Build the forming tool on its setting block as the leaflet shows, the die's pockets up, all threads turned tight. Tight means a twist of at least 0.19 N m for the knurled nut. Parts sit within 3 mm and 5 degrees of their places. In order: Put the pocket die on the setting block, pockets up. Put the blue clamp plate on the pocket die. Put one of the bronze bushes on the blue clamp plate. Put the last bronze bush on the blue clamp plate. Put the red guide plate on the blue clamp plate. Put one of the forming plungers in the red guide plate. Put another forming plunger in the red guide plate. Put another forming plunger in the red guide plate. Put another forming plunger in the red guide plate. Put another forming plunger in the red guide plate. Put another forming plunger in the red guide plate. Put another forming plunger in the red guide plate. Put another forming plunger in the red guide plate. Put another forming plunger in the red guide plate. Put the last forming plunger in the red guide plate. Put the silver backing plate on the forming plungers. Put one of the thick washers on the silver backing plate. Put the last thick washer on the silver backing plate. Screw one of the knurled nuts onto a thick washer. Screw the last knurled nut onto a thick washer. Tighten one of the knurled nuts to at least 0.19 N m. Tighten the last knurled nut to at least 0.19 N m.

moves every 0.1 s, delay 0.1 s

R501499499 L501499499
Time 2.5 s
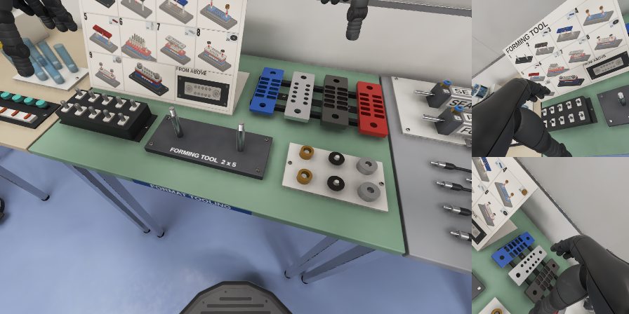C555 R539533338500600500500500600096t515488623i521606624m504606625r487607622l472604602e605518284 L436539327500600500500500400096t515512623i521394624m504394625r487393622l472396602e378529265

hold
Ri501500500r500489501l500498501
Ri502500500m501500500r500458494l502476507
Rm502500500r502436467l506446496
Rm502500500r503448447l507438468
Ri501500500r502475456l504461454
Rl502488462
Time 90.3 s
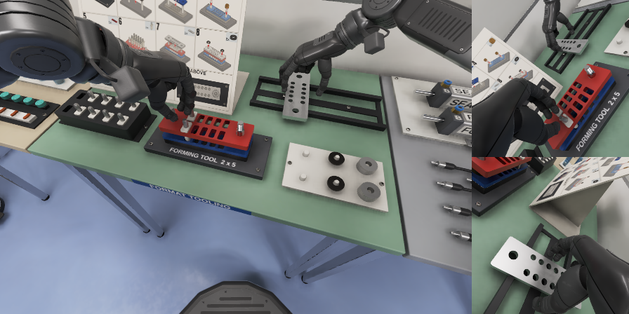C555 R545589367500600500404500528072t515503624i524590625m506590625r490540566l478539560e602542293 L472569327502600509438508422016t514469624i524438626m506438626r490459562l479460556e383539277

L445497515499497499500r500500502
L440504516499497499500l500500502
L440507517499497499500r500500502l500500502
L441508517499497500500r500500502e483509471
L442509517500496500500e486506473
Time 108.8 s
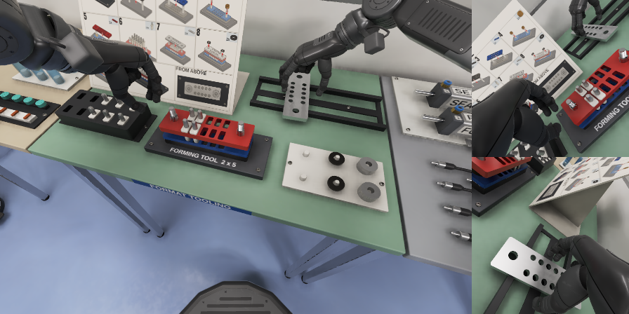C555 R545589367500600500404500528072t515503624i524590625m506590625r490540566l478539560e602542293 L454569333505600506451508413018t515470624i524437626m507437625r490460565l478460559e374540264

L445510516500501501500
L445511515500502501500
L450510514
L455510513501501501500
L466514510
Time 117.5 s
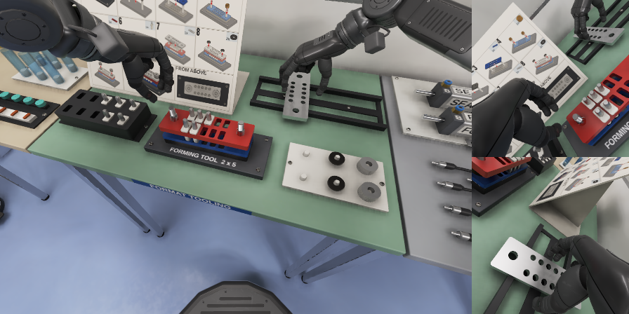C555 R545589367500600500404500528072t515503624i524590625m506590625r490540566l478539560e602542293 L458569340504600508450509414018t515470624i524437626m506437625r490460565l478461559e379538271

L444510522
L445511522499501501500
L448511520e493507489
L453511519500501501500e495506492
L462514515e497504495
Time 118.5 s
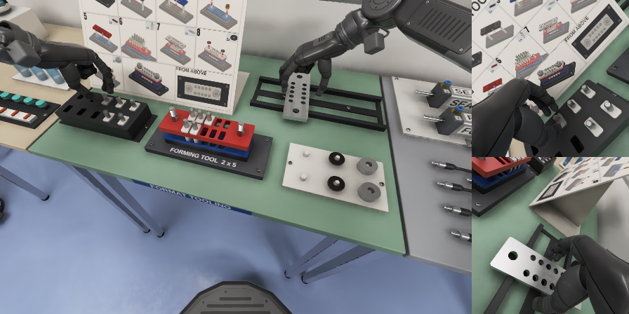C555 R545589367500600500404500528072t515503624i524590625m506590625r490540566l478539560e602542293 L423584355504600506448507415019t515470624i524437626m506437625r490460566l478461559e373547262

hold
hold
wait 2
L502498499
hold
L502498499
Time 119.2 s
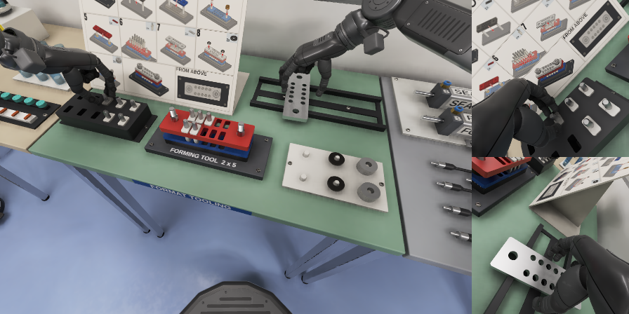C555 R545589367500600500404500528072t515503624i524590625m506590625r490540566l478539560e602542293 L423585355504600506448507415019t515470624i524437626m506437625r490460566l478461559e373547263

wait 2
Lt500495500i500506499m500504500
hold
Li500506500m500505500
Lt500496500i500504500m500505500
Lt500496500i500504500m500505500
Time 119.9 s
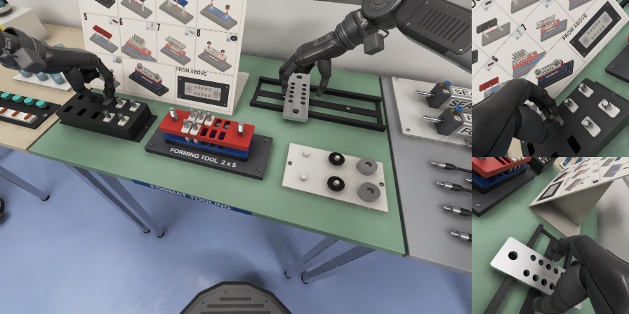C555 R545589367500600500404500528072t515503624i524590625m506590625r490540566l478539560e602542293 L423584355504600506448507415009t515466624i524443625m506441625r490460566l478461559e373547263

Lt500496500i500505500m500505500
Lt500496500i500505500m500505500
Lt500498499i499501499m500501499
Lt500496498m500501499r500500498l501500498
Lt500493498i499501499m500503498r500500497
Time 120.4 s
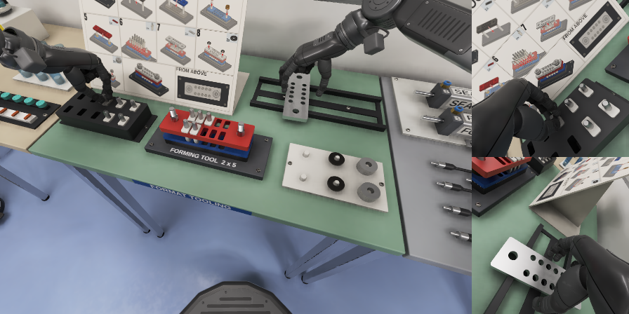C555 R545589367500600500404500528072t515503624i524590625m506590625r490540566l478539560e602542293 L423584355504600506448507415002t515463625i524447625m506445626r490460566l478461559e373547263

L501497499i500503500l501500497
L501495499t500495499r500500497l500499498
L501489499
L500482499
L500475499i499503499r499499499l500500499
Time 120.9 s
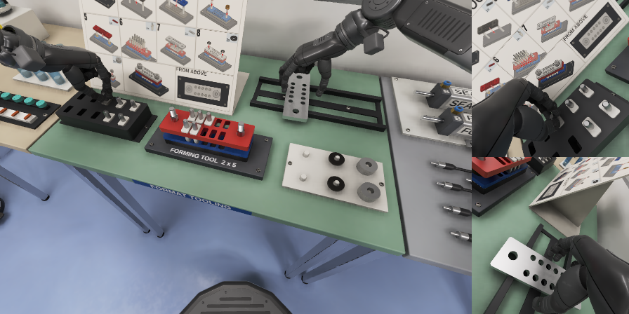C555 R545589367500600500404500528072t515503624i524590625m506590625r490540566l478539560e602542293 L423582355504600506448507415001t515462624i524447626m507445625r490460562l479460556e373546263

L501471499
L504468497
L509465495
L520468488
L534475478e502487501
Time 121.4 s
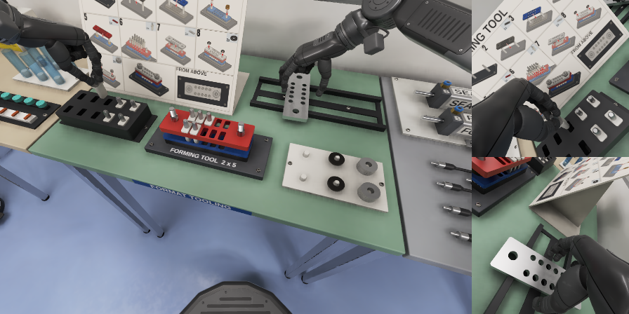C555 R545589367500600500404500528072t515503624i524590625m506590625r490540566l478539560e602542293 L425568354504600506448507415001t515462624i524447626m507445625r490459561l478460555e375542264

L545482471
L550486468
L552488468
L553488468
L553490469
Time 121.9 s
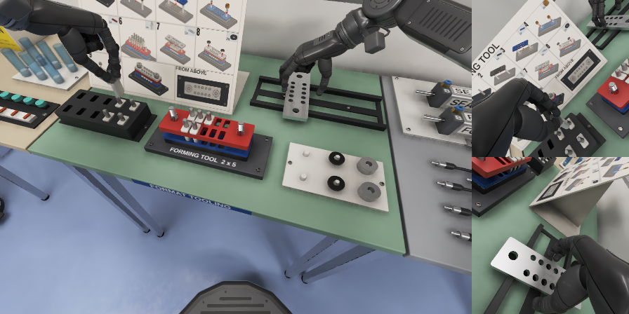C555 R545589367500600500404500528072t515503624i524590625m506590625r490540566l478539560e602542293 L446561340504600506448507415001t515462624i524447626m507445625r490459561l478460555e377536267

L554491471e516484520
L555494474e522481523
L554497478e524482525
L549502483e527485526
L544504486e525487523
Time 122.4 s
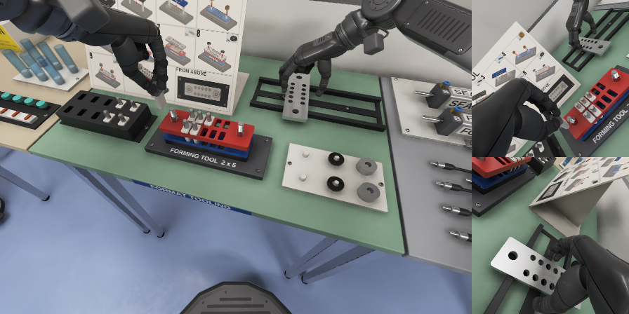C555 R545589367500600500404500528072t515503624i524590625m506590625r490540566l478539560e602542293 L471558328504600506448507415001t515462624i524447626m507445625r490459561l478460555e386529277

L536505488
L529506490
L519504494
hold
L502499498
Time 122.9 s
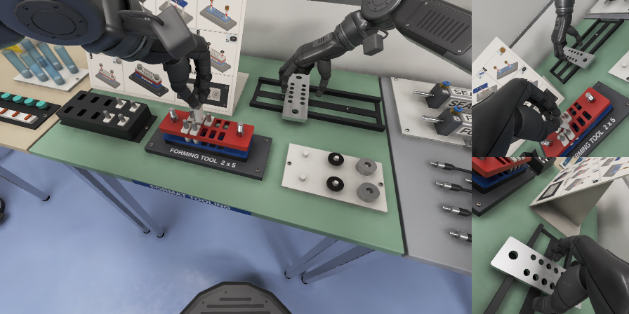C555 R545589367500600500404500528072t515503624i524590625m506590625r490540566l478539560e602542293 L486561324504600506448507415001t515462624i524447626m507445625r490459561l478460555e394526284

hold
hold
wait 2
L499499499
L499500499
L499500499
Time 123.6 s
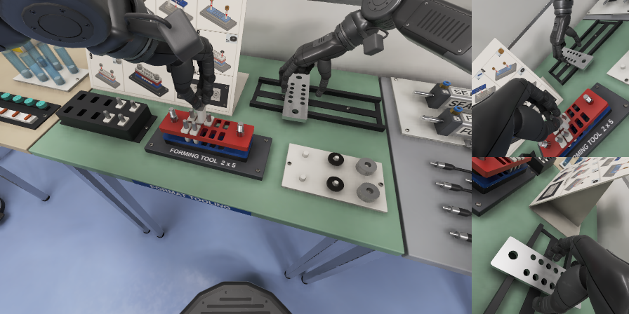C555 R545589367500600500404500528072t515503624i524590625m506590625r490540566l478539560e602542293 L486561324504600506448507415001t515462624i524447626m507445625r490459561l478460555e394526284

hold
hold
L499503498500501500500
L498508497500502499500
L498515497
L498518498499501498500
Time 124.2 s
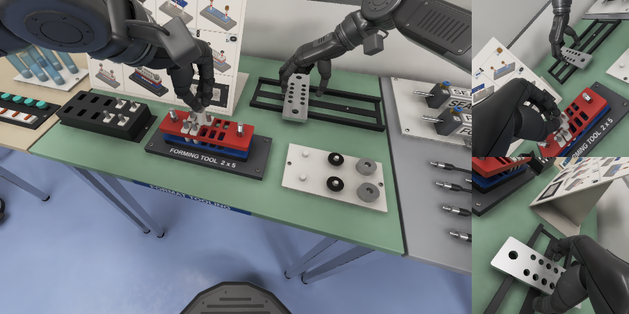C555 R545589367500600500404500528072t515503624i524590625m506590625r490540566l478539560e602542293 L485564324505600506447507415001t515462624i524447626m507445625r490459561l478460555e393528284

L499517499
L500513499
L500512499
L500514499
L500516499
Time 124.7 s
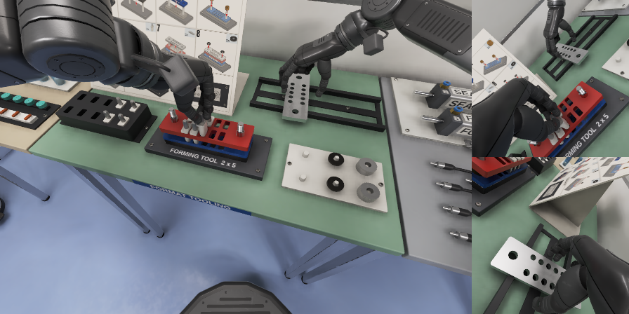C555 R545589367500600500404500528072t515503624i524590625m506590625r490540566l478539560e602542293 L485571324506600505447507416001t515462624i524447626m507445625r490459561l478460555e392532284

L500515499
L500511499
L500507499
L500503499
hold
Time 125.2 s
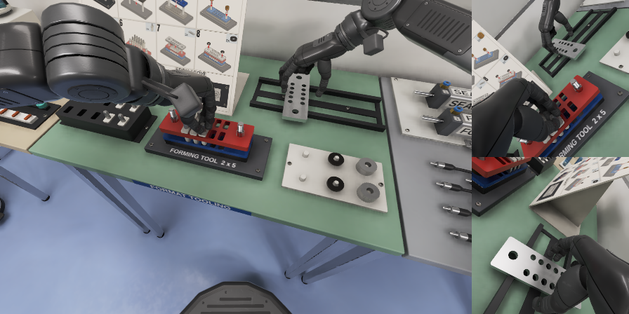C555 R545589367500600500404500528072t515503624i524590625m506590625r490540566l478539560e602542293 L485577324506600505447507416001t515462624i524447626m507445625r490459561l478460555e391535285

hold
L500499499t501496499m500502499
Lt500499500i500501500m500501500
L500498499t500501500i500499500m500499500
L500497499t500501500i500498500m500498500e500495499
L499488499t500502500i500498500m500498500
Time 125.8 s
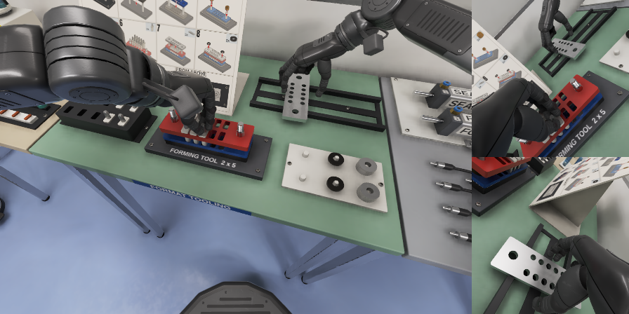C555 R545589367500600500404500528072t515503624i524590625m506590625r490540566l478539560e602542293 L485577324506600505447507416004t515464625i524446626m507445625r490459561l478460555e391535285

L496479500t500502500i500497500m500497500
L482475504t500505500i500493500m500494500r500500501l500500501
L466479509501500501500t500505500i500492500m500493500r500500502l500500502
L451487514m500495500r500501503
L443496516r500501503l500500502
